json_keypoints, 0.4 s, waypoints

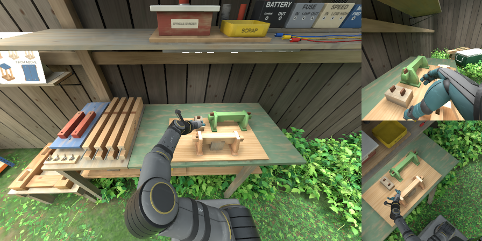R 537 64 190, 75 1 -67, 1 -100 0, 70, tips 13 -2 105, 18 80 105, 4 80 105. Base. Camera 26 159 699, 72 -2 -69, -3 -100 0
{"arm": {"points": [447.4, 63.1, 269.8, 536.6, 109.1, 190.1, 537.4, 19.1, 189.8], "thumb": [12.9, -2.4, 104.6], "index": [18.0, 80.2, 105.2], "middle": [3.9, 80.2, 105.5]}, "base": [0.0, 0.0, 0.000]}

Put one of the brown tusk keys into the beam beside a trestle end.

{"arm": {"points": [444.4, 61.5, 271.4, 533.6, 107.4, 191.8, 534.5, 17.8, 191.5], "thumb": [13.0, -1.5, 104.6], "index": [18.0, 79.8, 105.2], "middle": [3.9, 80.4, 105.5]}, "base": [10.6, 4.0, 0.000]}
